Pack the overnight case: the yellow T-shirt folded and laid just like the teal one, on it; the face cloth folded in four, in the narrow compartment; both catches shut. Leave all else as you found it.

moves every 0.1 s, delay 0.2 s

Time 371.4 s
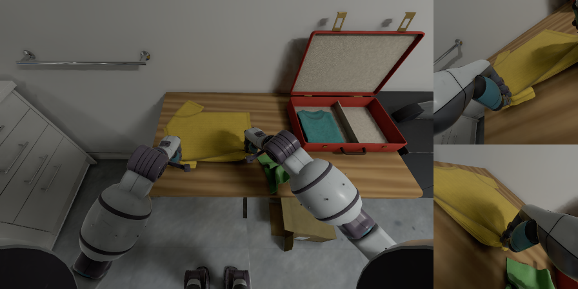C555 R534666357498600508474491596000t518554652i530559654m505565654e616634241 L458658341500600509500509400000t520453653i530438655m506439654e402646218 E500556

hold
hold
hold
hold
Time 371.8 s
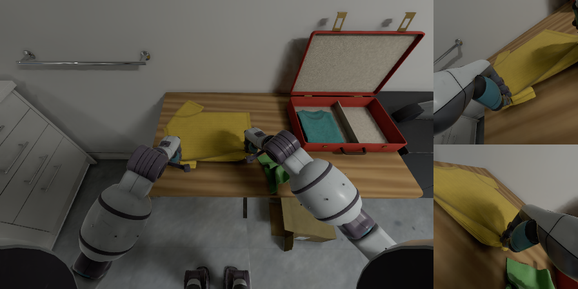C556 R534666357498600508474491596000t518554652i530559654m505565654e616634241 L458658341500600509500509400000t520453653i530438655m506439654e402646218 E500556

hold
hold
hold
hold
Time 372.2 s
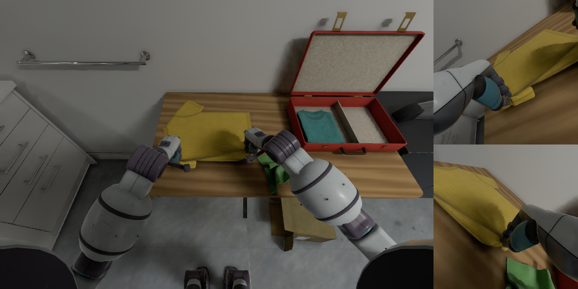C556 R534666357498600508474491596000t518554652i530559654m505565654e616634241 L458658341500600509500509400000t519453653i530439654m506438654e402646218 E500556

hold
hold
hold
hold
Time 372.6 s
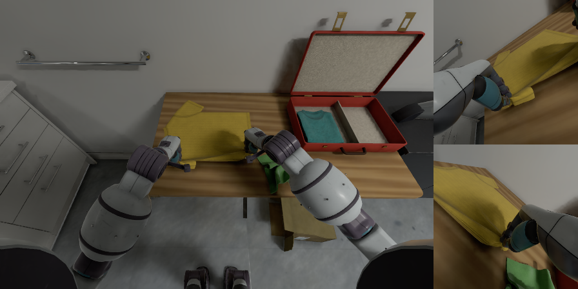C556 R534666357498600508474491596000t518554652i530559654m505565654e616634241 L458658341501600509500509400000t518453653i530440654m506438654e402646217 E500556

hold
hold
hold
hold
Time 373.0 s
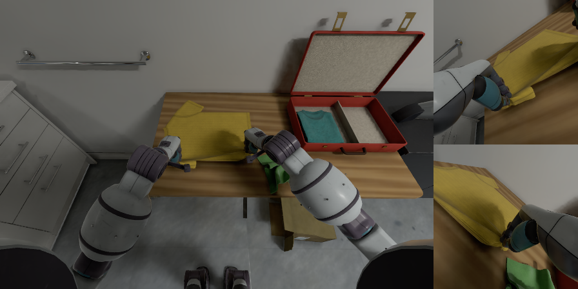C556 R534666357498600508474491596000t518554652i530559654m505565654e616634241 L458658341500600509500509400000t518453653i530440654m506438654e402646218 E500556

hold
hold
hold
hold
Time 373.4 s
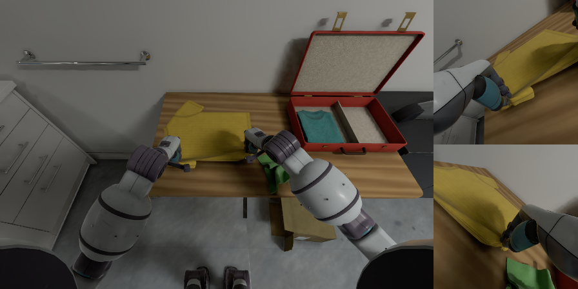C556 R534666357498600508474491596000t518554652i530559654m505565654e616634241 L458658341500600509500509400000t517453653i530441654m506437654e402646218 E500556

hold
hold
hold
hold
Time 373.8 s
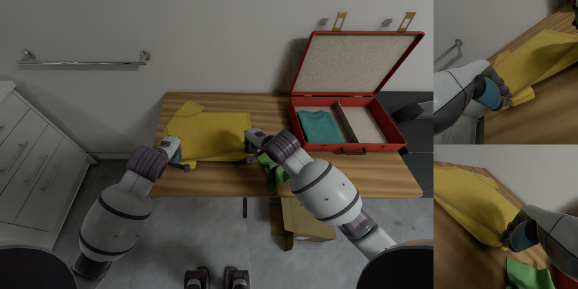C556 R534666357498600508474491596000t518554652i530559654m505565654e616634241 L458658341500600509500509400000t517453653i530441654m506437654e402646217 E500556

hold
hold
hold
hold
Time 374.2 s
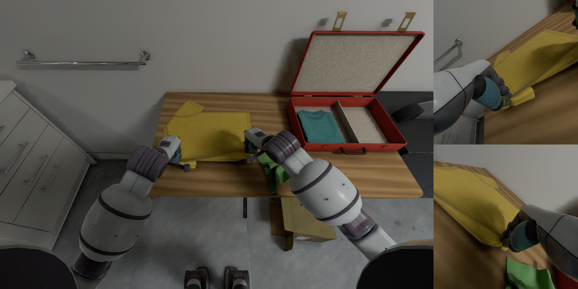C556 R534666357498600508474491596000t518554652i530559654m505565654e616634241 L458658341500600509500509400000t517453653i530441654m506437654e402646217 E500556

hold
hold
hold
hold
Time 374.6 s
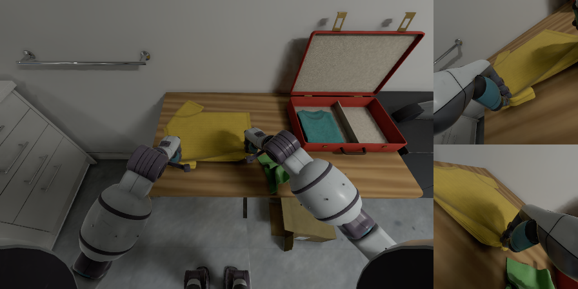C556 R534666357498600508474491596000t518554652i530559654m505565654e616634241 L458658341500600509500509400000t516453653i530441654m506437655e402646218 E500556

hold
hold
hold
hold
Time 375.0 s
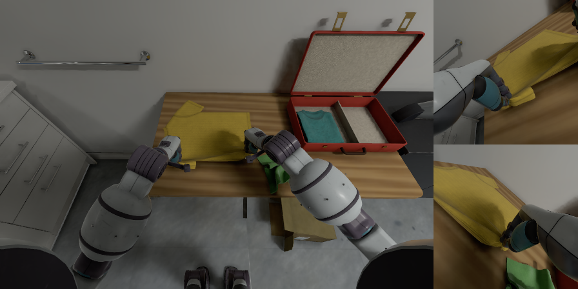C556 R534666357498600508474491596000t518554652i530559654m505565654e616634241 L458658341500600509500509400000t516453653i530442653m506437655e402646217 E500556

Lm501514493
hold
hold
hold
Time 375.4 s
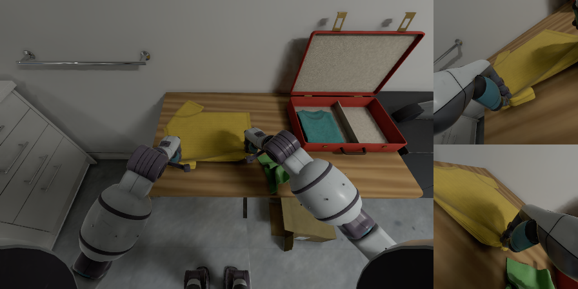C556 R534666357498600508474491596000t518554652i530559654m505565654e616634241 L458658341500600509500509400000t516453653i530442653m506436655e402646217 E500556

hold
hold
R500499502498501500500 L500498505499500500500
R500498503497502499500 L500495509497500500500
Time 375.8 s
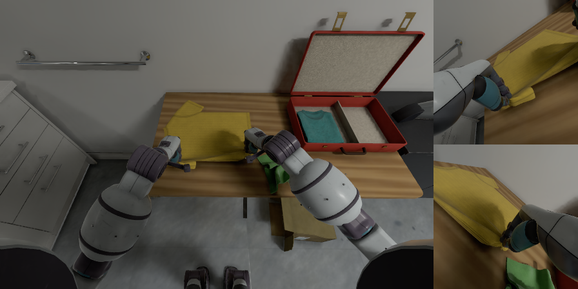C556 R534666357498600508474491596000t518554652i530559654m505565654e616634241 L458658341500600509500509400000t516453653i530442653m506436655e402646217 E500556

R500498504496503499500 L500493513496500500500
R500498504495504499500 L500493514495500500500
R500497505494504499500 L500492515495500500500
R500497506493504498500 L500492516494500500500
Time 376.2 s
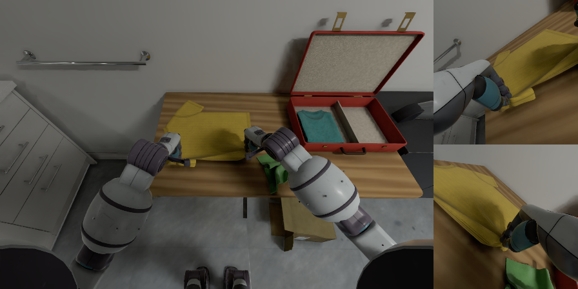C555 R534666358499600505477495597000t518554652i530559654m505565654e615634243 L458656344500600506500506400000t516453653i530442653m506436655e402647223 E500556

R500499506493504498500 L500494518494500500500
R500499506493504499500 L500496519493500500500
R500500506492503499500 L500497519493500500500
R501499507492503498500 L500497520492501500500
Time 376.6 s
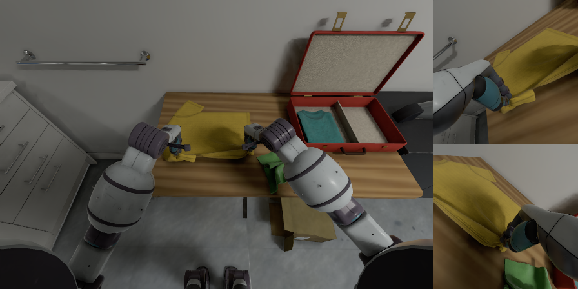C555 R534665360501600496482504598000t518554652i530559654m505565654e611635250 L458654350501600498500498400000t516453653i530442653m506436655e405647236 E500556

R501499507491504498500 L500498520492500500500
R500499506491504499500 L500499521492500500500
R500499506491503499500 L500499521491500500500
R500500506491503499500 L500499522491500500500
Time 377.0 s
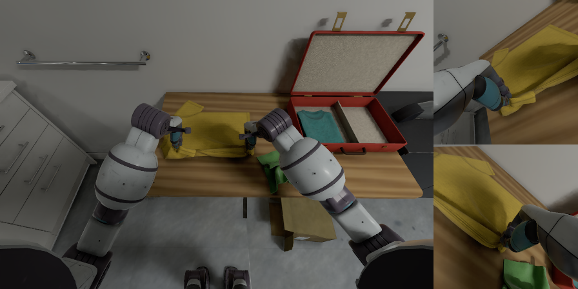C555 R535665361502599484488516598000t518554652i530559654m505565654e607636258 L458653358500599487500487401000t516453653i530442653m506436655e408646249 E500556

R500500507491504499500 L500501522492500500500
R501502507491504499500 L500504522492500500500
R501501507491504499500 L500506521491500500500
R500502507491503499500 L500507521492500500500
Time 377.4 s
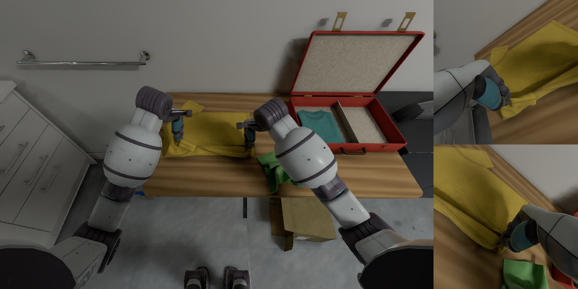C556 R535665363502596471493529596000t518554652i530559654m505565654e602635265 L458653366501597474500474403000t516453653i530442653m506436655e412643263 E500556

R500502507491503499500 L500509521492500500500
R501503506491503499500 L500510520493500501500
R501503506491503500500 L500510518493500501500
R501503506492502500500 L500511516494500500500
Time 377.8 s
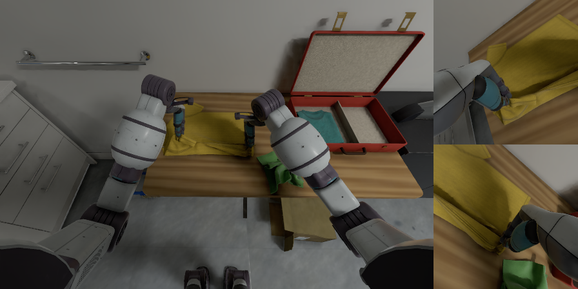C556 R535665366501591459498541591000t518554652i530559654m505565654e597634272 L458656375501593462500462407000t516453653i530442653m506436655e416639274 E500556

R500503507492501500500 L500511515494500500500
R500504506493500500500 L500512514495500500500
R500504506493500500500 L500512512496500500500
R500504505494499500500 L500511511496500500500
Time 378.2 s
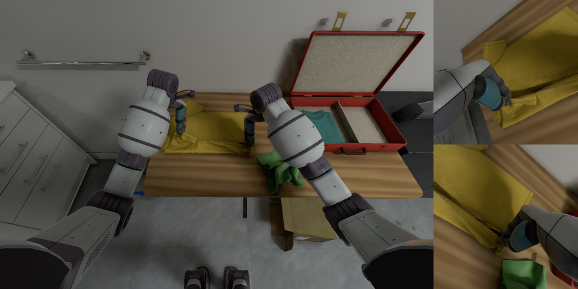C556 R535667368500585448500552585000t518554652i530559654m505565654e593633279 L458660381500588453500453412000t516453653i530442653m506436655e419636283 E500556

R500503505495499500500 L500510509496500500500
R501503504496500500500 L500509508497500500500
L500506504
R500500501499500500500
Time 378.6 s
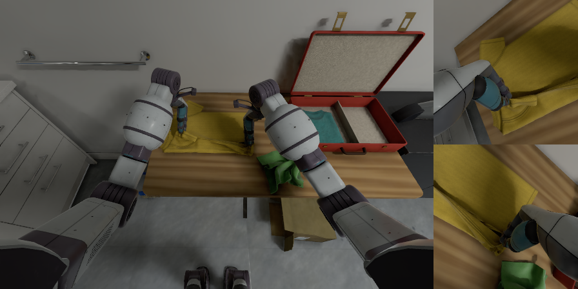C556 R535668370500580440500560580000t518554652i530559654m505565654e590631284 L458665386500585447500447415000t516453653i530442653m506436655e421633289 E500556

L500499500
hold
hold
hold
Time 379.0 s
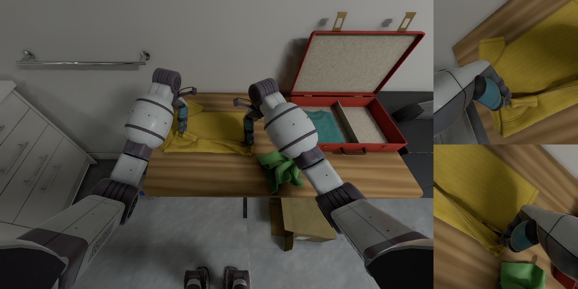C556 R535668370500579438500562579000t518554652i530559654m505565654e589631285 L458666387500584446500446416000t516453653i530442653m506436655e422632290 E500556

R500500502 L500501501499500500500
R500501504499500500500 L500502501
R500501505498500500500 L500503502498500500500
R500501506498500500500 L500503503
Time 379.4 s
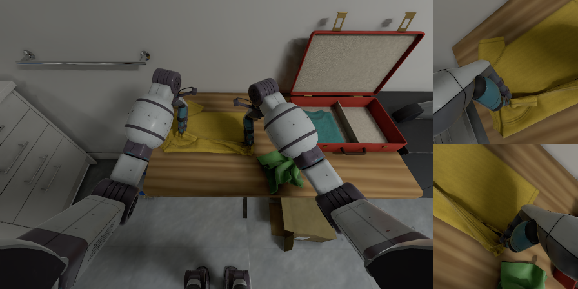C556 R535668370500579438500562579000t518554652i530559654m505565654e589631285 L458666387500584445500445416000t516453653i530442653m506436655e422632290 E500556

R500501506498500500500 L500502503498500500500
R500500505 L500502502
R500500502
hold
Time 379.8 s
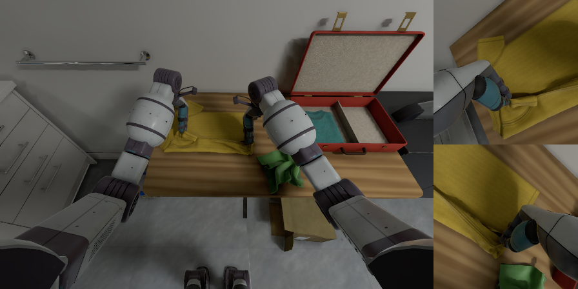C556 R535669373500577436500564577000t518554652i530559654m505565654e588629288 L458667388500582443500443418000t516453653i530442653m506436655e423631291 E500556

hold
hold
hold
R500500502t507532485i498479490 L500500502t509466485i498520490
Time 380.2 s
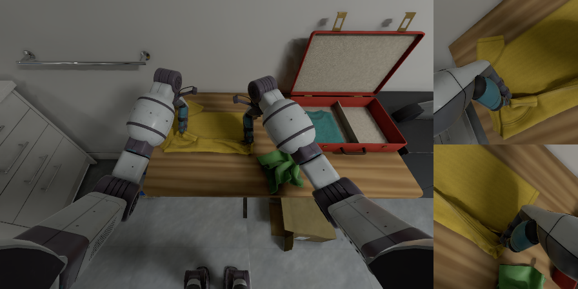C555 R535669373500577436500564577000t518554652i530559654m505565654e587629288 L458668388500582443500443418000t516453653i530442653m506436655e423631292 E500556

R500500504t506520491i499492497m501496497 L500500504t508477491i499509495m500506496
R500499505t504497498i500509500m500509499 L500499505t506498498i500490501m500491499e496494506
R500499505t505482501i501523501m500515500 L500499505t505513500i500478502m500483499e492493506
R500499506t505479502i500520501m500514501 L499499506t506518501i500475501e491492507
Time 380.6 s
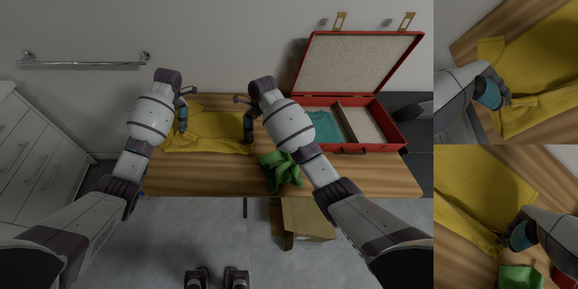C555 R535669374500577436500564577000t517554652i530559654m506565654e587629289 L458668389500582443500443418000t516453653i530442653m506436655e423631292 E500556

R500499506t503481502i499518500m500512501 L500499506t504518502i500479500m500486500e492494506
R500498506503500500500i499507500m500506501 L500497506503500500500t501508501i500491500m500493501e493497502
R501496506507500500500m500505501 L500496506506500500500t500501500i500499500m500497500
R501493506509500500500m500503501 L501493505507500499500
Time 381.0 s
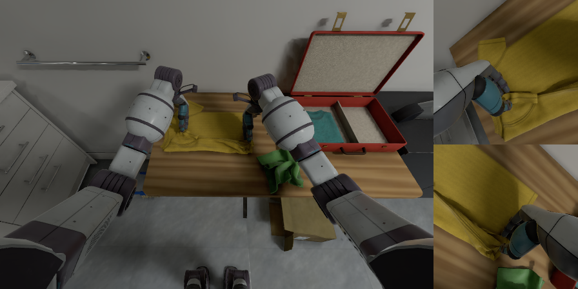C555 R535668376500577436500564577024t522536653i530581655m506580654e586628291 L458667391500582443500443418028t522467653i530417655m506419654e420628295 E500556

R500490507509500500500m500501500 L500492506507500499500
R500489508509500500500 L500491507507500500500
R501488510508500500500 L500490508508500500500
R501487510508500500500 L500488508508500500500
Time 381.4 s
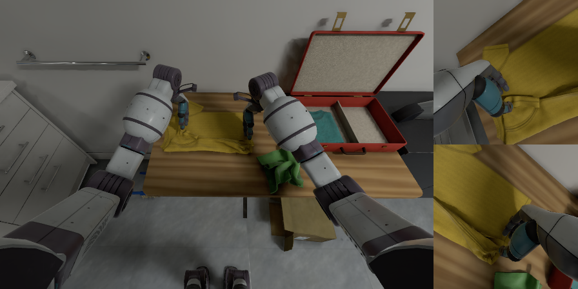C555 R535666380500583445500555583031t522533653i530583655m506584655e588628289 L458665394500587450500450413032t522468653i530416655m506416654e418629294 E500556

R501485511509500500500 L500486508507500500500
R501484511509500500500 L500484509507500500500
R501484511508500500500 L500485509507500500500
R501490507505500500500 L500490506
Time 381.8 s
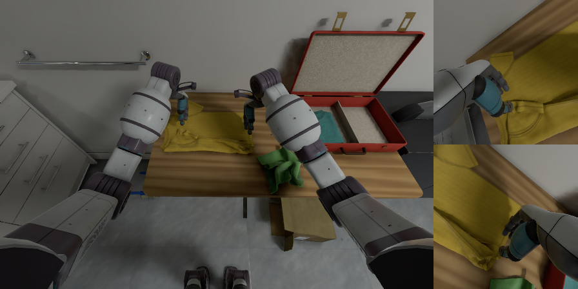C556 R536661384500589455500545589031t522532653i530583655m506584654e590628288 L458660398500592460500460408031t522468653i530416655m506416654e417629293 E500556

hold
hold
hold
R499499496502500500500t500501500i500498500m500498500 L499500495502501500500t500499500i500502500m500501500
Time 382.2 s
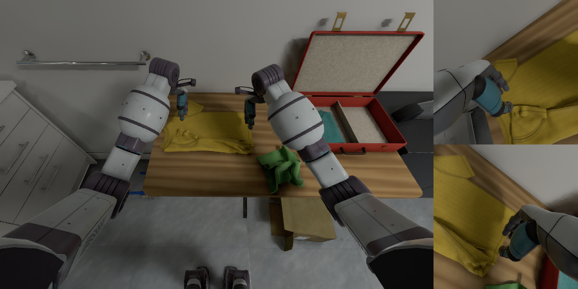C555 R536656388500593462500538593031t522532653i530583655m506584654e592627289 L458656401500594466500466406031t522468653i530416655m506416654e416628293 E500556

R498499492503500500500m500499500 L499500490503503500500i500501500m500499500
R498500489504500500500t500507499i500495499m500497499 L498501485504504500500t500492499i500505499m500502500
R498500489505500500500t500499500i500499500m500499500 L499500484504504499500t500500501i500501500m500501500
R498501488506500500500t500504499i500496499m500498499 L499501482505505499500t499500500m500500501
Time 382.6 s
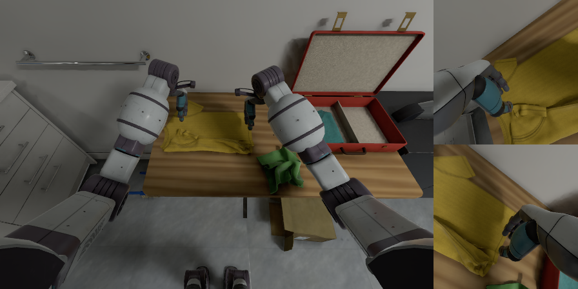C556 R536657386500593464500536593029t522533653i530582655m506583654e592628286 L457656398499595468498468405030t522467653i530417655m506417654e414630290 E500556

R498502487506500500500t500498501i500502501m500500501e511506483 L498502481505505499500t501492498i500506499m500503499
R498502486506500500500i500502500 L498502481505506499500t500499500i500501500m500501500
R497502485506500500500 L498502481505506499500t500497500i500502500
R497502485507500500500i500501500 L498502480506506500500t500493499i500504499m500503500
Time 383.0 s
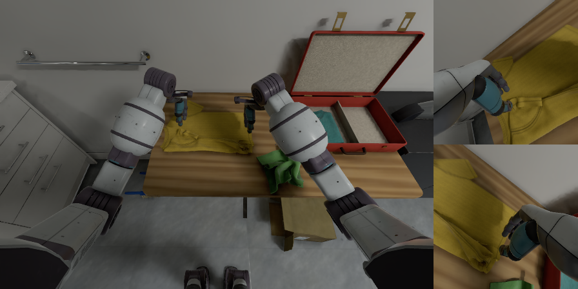C556 R535657382500596472500528596024t522536652i530579654m506581654e596631280 L457657392498597475491475404026t521464653i530420654m506417654e410634282 E500556

R497502486507500500500 L499503480506506499500t500503501i500498501m500501501
R497504485507500500500 L498504480506506499500
R497504485507500500500 L498505481506507498500m500499500
R497507484507500500500 L498506481506507498500i500498500
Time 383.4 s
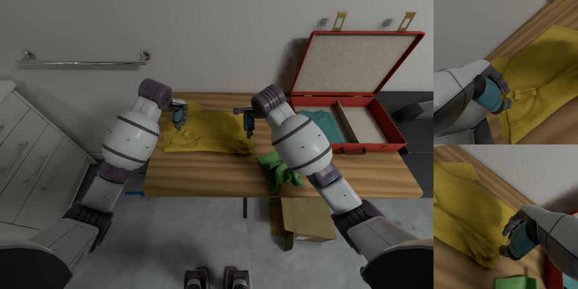C556 R534657376500598482500518598028t522534653i530582655m506582655e599634272 L456657384497599484483484403016t522458652i530424654m506420654e404637271 E500556

R496508483507500500500 L498507482505507498500
R496511485507500500500 L499508483505507498500
R498511489507500500500 L499509485505506498500
R499513493505500500500 L499511488505505498500
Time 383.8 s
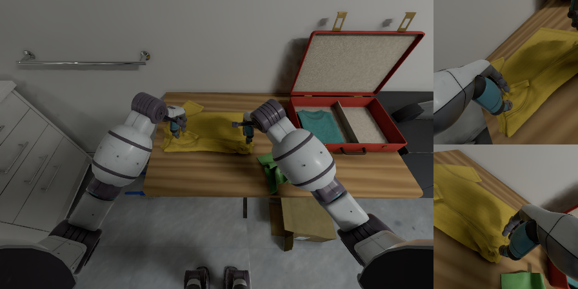C556 R532660370500600492500508600028t522534653i530582655m506582655e602636262 L456660376498600493473493404025t522465653i530419655m506420654e398639260 E500556

R500513496503500500500 L499512491504505499500
R500514499 L499514494
R500514500 L500515497
R500513500 L500516498
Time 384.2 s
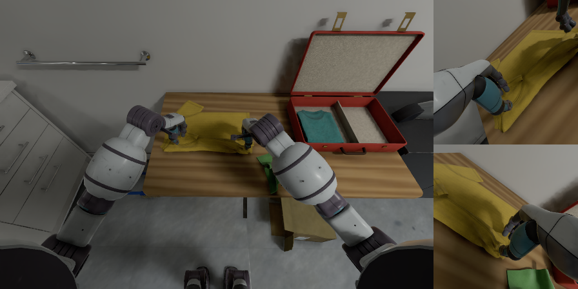C555 R532665367500600500500500600027t522534653i530582655m506582655e604638255 L455664372500600500465500406025t522465654i530419655m506419654e393640251 E500556

R500511500 L500514498
R500507499 L500508499
hold
L500501500
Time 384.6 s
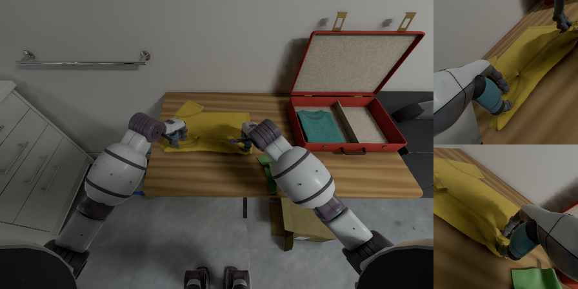C556 R532670367500600500500500600027t522534653i530582655m506582655e603639252 L455670370500600500464500407025t522465654i530419655m506419654e393640248 E500556

hold
hold
hold
hold
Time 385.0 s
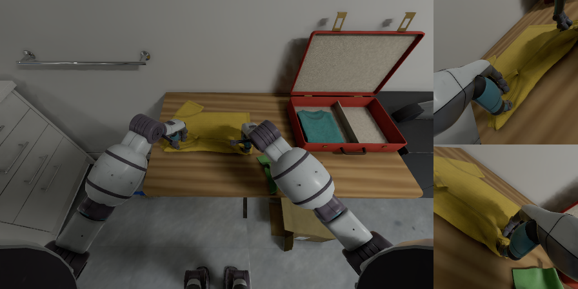C556 R532671366500600500500500600027t522534653i530582655m506582655e603639252 L455671370500600500464500407025t522465654i530419655m506419654e393640247 E500556

R500501500t500504500i500496500m500496500 L502500503
R500502501t500506500i500495500m500494500 L503500506
Ri500495500 L503500508
R500501500t500505500i500495500m500494500 L503499509
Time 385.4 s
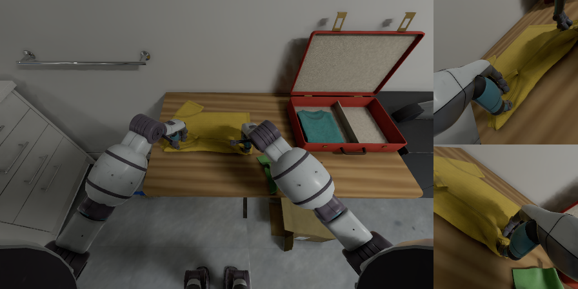C555 R532671366500600500500500600026t522535653i530581655m506581655e603639252 L455671371500600500464500407025t522465654i530419655m506420654e394640248 E500556

Rt500505500i500495500m500494500 L504499510
Ri500494500m500494500 L504500510
Rt500505500i500494500m500494500 L504500511
Rt500505500i500494500m500494500 L504499513
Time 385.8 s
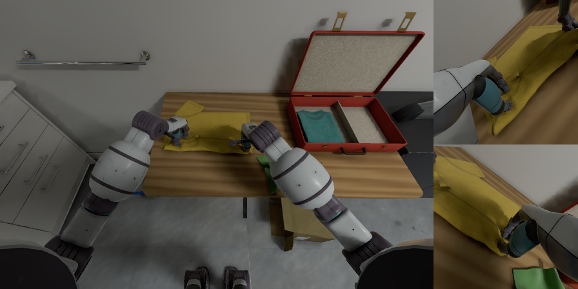C556 R532671366500600500500500600013t522541653i530575655m506574655e603639252 L457670374500600500464500407025t522465654i530419655m506420654e396641251 E500556

Rt499505500i500494500m500494500 L505500513
Rt499505499i500493499m500493499 L505500513
Rt500506499i500493499m500494499 L506499514
Ri500493499 L505500514
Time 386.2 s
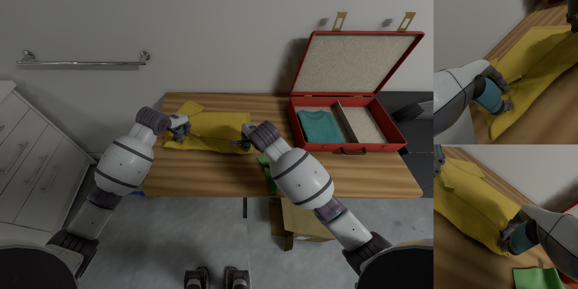C556 R532671366500600500500500600001t522546654i530568655m506567655e603639252 L459671379500600500464500407025t522465654i530419655m506420654e398640256 E500556

Rt501509497i500493497m501497498 L506500514
Rt502523492i499484494m501492496 L505500514
Rt504536484i498477489m501488493 L505500514
Rt504538483i498474488m501487493 L504499513
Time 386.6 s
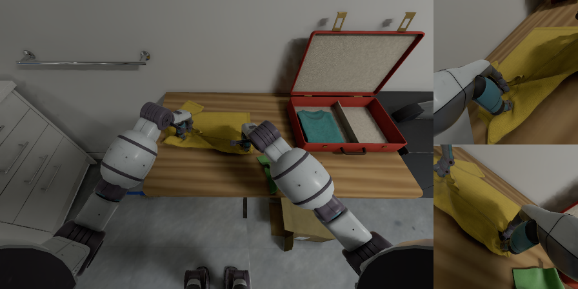C556 R532671366500600500500500600000t521546654i530565656m506563655e603639252 L461670385500600500464500407025t522465654i530419655m506420654e401640261 E500556

L505498512500499500500
L504497511500498500500
L504495510
L503493508501498500500
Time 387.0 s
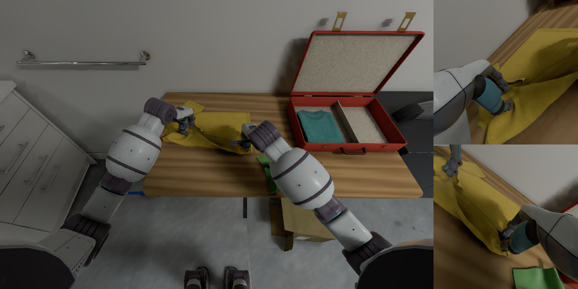C556 R532671366500600500500500600000t521548654i531565655m506561654e603639252 L463670390500600500464500407025t522465654i530419655m506420654e404639266 E500556

L503492507501498500500
L503491507500498500500
L502492506500498500500
L502493505
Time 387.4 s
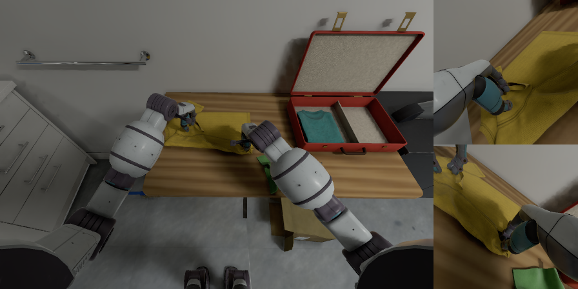C556 R532671366500600500500500600000t521548654i531565655m506561654e603639252 L464668394500600500467500406025t522465654i530419655m506420654e406639269 E500556

hold
hold
hold
hold
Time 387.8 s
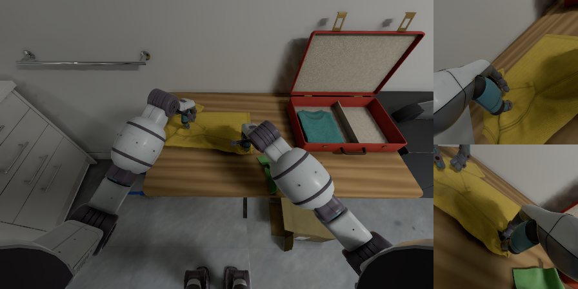C556 R532671366500600500500500600000t521548654i531565655m506561654e603639252 L465665396500600500469500405025t522465654i530419655m506420654e408638272 E500556

hold
hold
R500498500 L499498499500503500500
R501494500 L499497498500508500500t500504500i500496500m500496500
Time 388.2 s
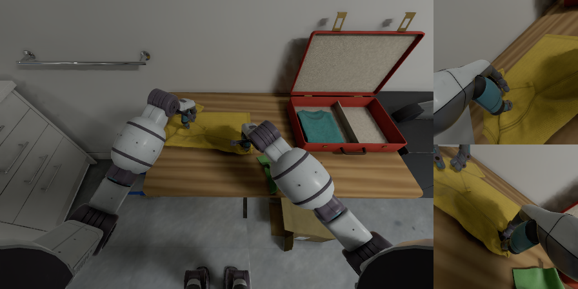C556 R532671366500600500500500600000t521548654i531565655m506561654e603639252 L465665396500600500469500405025t522465654i530419655m506420654e408638272 E500556

R501492499 L498496498500511500500t500507500i500493500m500493500
R501491498 L498497497500513500500t500510500i500490500m500490500
R501491497 L498496496500514499500t500511500i500489500m500489501
R501490497 L499496496499515499500t500512500i500489500m500488501
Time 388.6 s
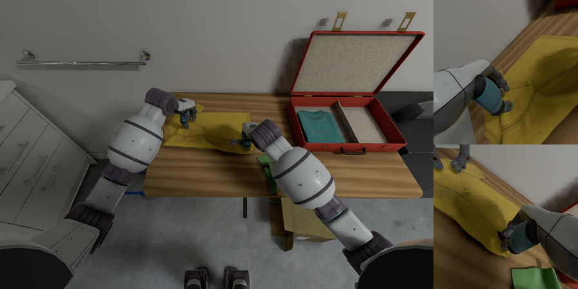C556 R532669366500600500500500600000t521548654i531565655m506561654e603639252 L465664395500600501460500408031t522468654i530416655m506416654e405637272 E500556

R501490496 L498497496499516500500t500512500i500489500m500488500
R502491495 L498497496500517500500t500509500i500491500m500491500
R502491494501500500500e507497497 L497497496500518499500
R502492493502500500500 L498498495499519499500m500498500
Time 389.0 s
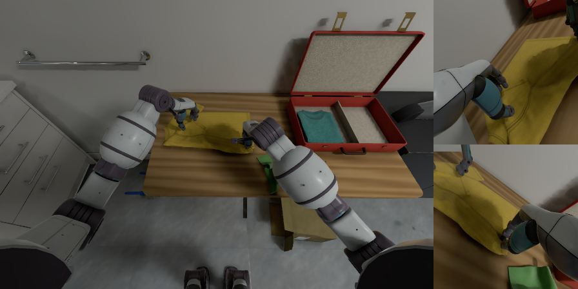C555 R532665365500600500500500600000t521548654i531565655m506561654e604638252 L464662394500600500441500419059t521481654i530403655m506402655e399633275 E500556

R502492491503500500500 L497500495499519499500
R502493489503500500500 L498500496499519499500
R503493488503500500500 L498500496499519500500
R502494487503500500500 L498501497500519500500
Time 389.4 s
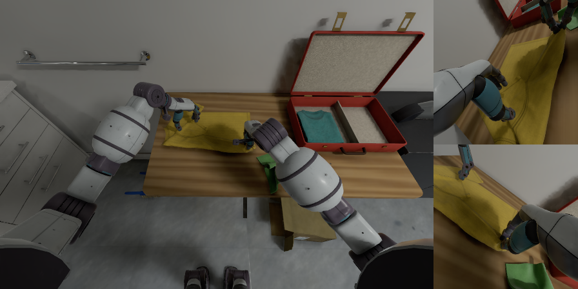C556 R533662362500600503500497600000t521548654i531565655m506561654e607638250 L463662392500600501422500437069t521487654i530397655m506397655e393629278 E500556

R502497487503500500500 L498503497500518500500
R502499487503500500500 L498504497499518499500
R502500488503500500500 L498503497499517500500
R502500490503500500500 L499504497499516500500
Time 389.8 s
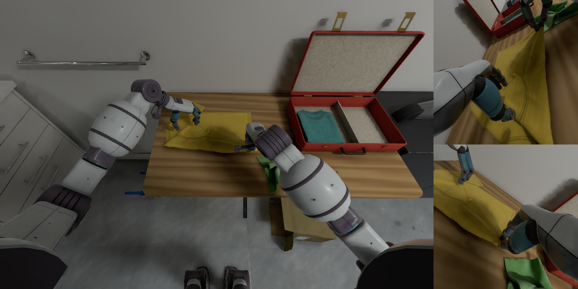C556 R534659357500600507500493600000t521548654i531565655m506561654e610637245 L462662390500600501408500460069t521487654i530397655m506397655e391625282 E500556

R501501490502500500500 L499505498499514500500
R501500491502500500500 L499505499499513500500
R501501492502500500500 L499505498500512500500
R501502493502500500500 L500503498500510500500
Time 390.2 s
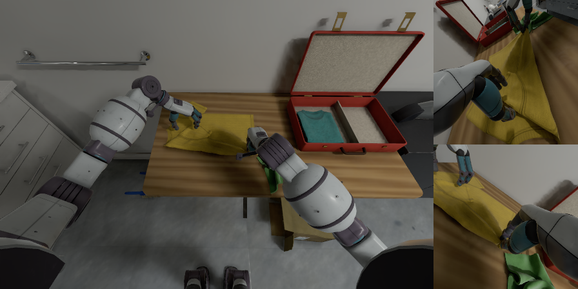C556 R535659353500599511500489599000t521548654i531565655m506561654e612637239 L462664389500600501402500483069t521487654i530397655m506397655e391622287 E500556

L499502499500506500500
hold
R500500500
hold
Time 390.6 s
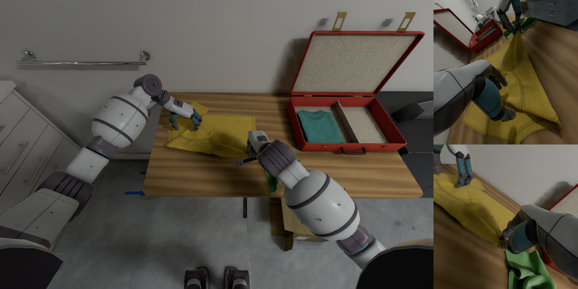C556 R535660350500599514500486599000t521548654i531565655m506561654e613637235 L462665389500600501400500497069t521487654i530397655m506397655e392621289 E500556

hold
hold
hold
hold
